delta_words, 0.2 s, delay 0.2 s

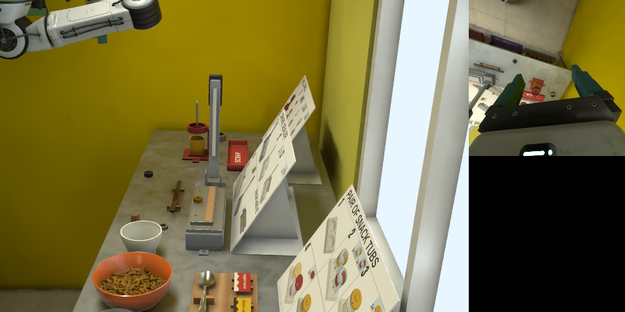R -447 362 1933, 0 100 0, -47 0 88, 94. Base. Camera 790, 1 38 93, 100 -2 0

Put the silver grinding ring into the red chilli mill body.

R right 0 B523458524
